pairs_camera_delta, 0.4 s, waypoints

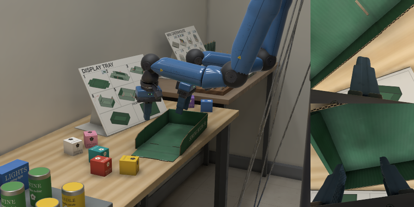R 112 21 1956, -21 91 36, -39 26 -88, 60. L -34 50 1857, -8 90 43, -97 4 -24, 0. Base. Camera 653, 0 -96 -27

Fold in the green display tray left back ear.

R: position x=-8 y=+69 z=-5 rotation rx=-0.6 ry=+0.3 rz=-0.9 | L: position x=-34 y=+18 z=-50 rotation rx=+0.6 ry=-25.5 rz=-10.6 grip=+1 | base forward=+1 left=+0 turn_left=+0.0
